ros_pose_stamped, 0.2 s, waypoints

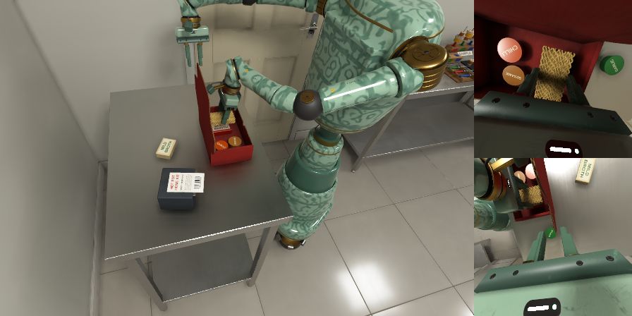R 575 -207 256, 2 31 -95, 100 -5 0, 30. L 503 -77 92, 21 -2 -98, -6 -100 1, 54. Base. Camera 750 699 809, -25 -59 -77, -95 32 7
right_pose: {position: {x: 0.5750, y: -0.2068, z: 0.2558}, orientation: {x: -0.715, y: -0.682, z: -0.114, w: 0.106}}
right_gripper: {position: 0.0298}
left_pose: {position: {x: 0.5030, y: -0.0771, z: 0.0916}, orientation: {x: 0.994, y: -0.030, z: 0.106, w: 0.009}}
left_gripper: {position: 0.0542}
base: {forward: 0.0000, left: 0.0000, turn_left: 0.000}

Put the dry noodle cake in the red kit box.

right_pose: {position: {x: 0.5750, y: -0.2069, z: 0.2559}, orientation: {x: -0.715, y: -0.682, z: -0.114, w: 0.106}}
left_pose: {position: {x: 0.5056, y: -0.0767, z: 0.0705}, orientation: {x: 0.994, y: -0.031, z: 0.107, w: 0.009}}
left_gripper: {position: 0.0538}
base: {forward: 0.0001, left: 0.0001, turn_left: 0.000}
